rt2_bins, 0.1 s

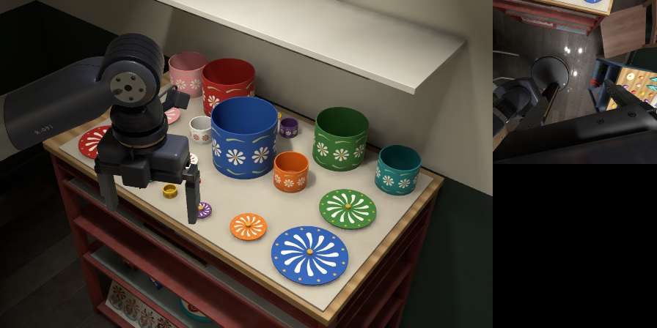R 164 -445 472, 0 0 -100, 0 -100 0, 110. Base. Camera -383 -697 1038, 75 16 -64, 21 -98 0

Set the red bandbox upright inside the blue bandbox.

0 128 128 128 128 128 128 0 147 125 121
